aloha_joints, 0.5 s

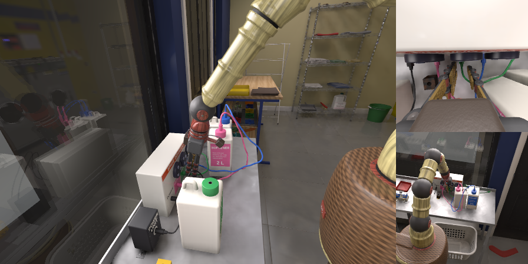R joints -7 21 40 83 -19 23 11, 670 41 83, 24 -10 -97, 19 -97 15, 28. Torso joints 296. Camera 383 574 539, 39 -81 -44, -91 -41 -5
[-0.118, 0.372, 0.695, 1.456, -0.329, 0.405, 0.198, 0.21, 0.296]

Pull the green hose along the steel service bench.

[-0.087, 0.216, 0.585, 1.532, -0.134, 0.617, 0.061, 0.21, 0.296]
